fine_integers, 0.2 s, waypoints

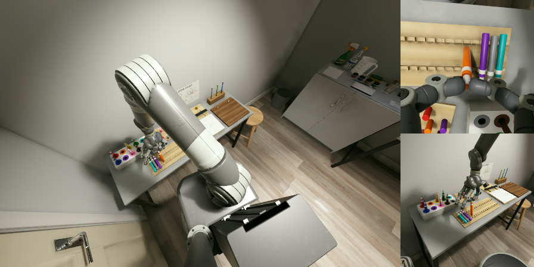R 459 239 874, -17 5 -99, -25 96 9, 3, tips 0 -15 158, 30 104 171, 0 12 160, -30 104 171. Base. Camera 3 129 1703, 48 -21 -85, -40 -92 0
45919,23851,87449,3886,-29556,-1020,344,0,-1479,15809,3034,10359,17136,0,1195,16024,-3034,10377,17136,0,0,0

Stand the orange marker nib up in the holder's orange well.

46178,24192,89734,3821,-29538,-1011,2,0,-979,15509,3034,10159,17336,0,395,15624,-3034,10077,17336,-109,0,-6
